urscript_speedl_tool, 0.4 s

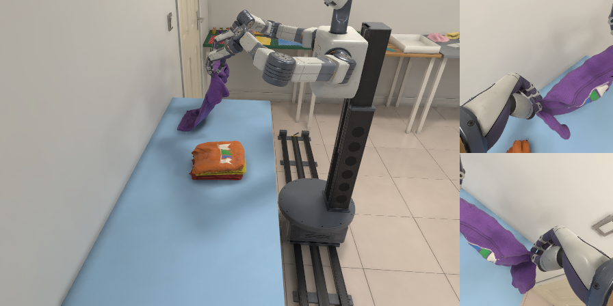R -51 520 1705, -16 98 -9, -98 -17 -8, 0, tips 16 45 121, 21 57 125, 4 54 123, -13 53 121, -27 54 109. L -66 521 1461, -16 98 11, 97 17 -19, 0, tips 16 -41 123, 21 -55 125, 4 -55 125, -12 -51 122, -28 -53 109. Base. Camera 816, 0 55 84, 100 -1 0

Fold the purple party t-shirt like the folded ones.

speedl(in_tool([0.012, 0.107, -0.119, -0.07, -0.01, 0.05]), a=5) # right
rq_move(255) # right
set_thumb([0.000, 0.000, 0.000]) # right
set_index([0.000, 0.000, 0.000]) # right
set_middle([0.000, 0.000, 0.000]) # right
set_ring([0.000, 0.000, 0.000]) # right
set_little([0.000, 0.000, 0.000]) # right
speedl(in_tool([-0.019, -0.108, -0.121, 0.08, -0.02, -0.01]), a=5) # left
rq_move(255) # left
set_thumb([0.000, 0.000, 0.000]) # left
set_index([0.000, 0.000, 0.000]) # left
set_middle([0.000, 0.000, 0.000]) # left
set_ring([0.000, 0.000, 0.000]) # left
set_little([0.000, 0.000, 0.000]) # left
set_base([0.000, 0.000, 0.000])
